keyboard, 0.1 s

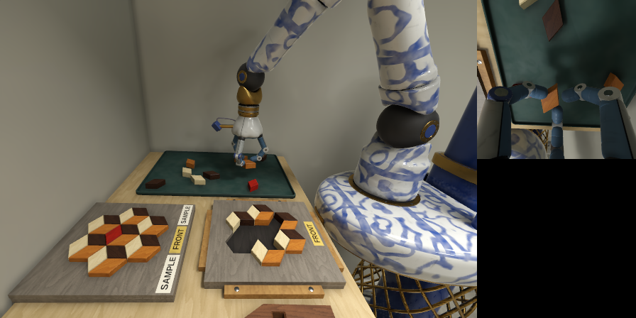R 35 282 611, 0 100 1, 40 -1 92, 26, tips 0 -23 133, 15 9 130, -19 12 132. Base. Camera 338, 2 41 91, 100 -5 0

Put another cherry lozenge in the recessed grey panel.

> a2 s26 q5 x15
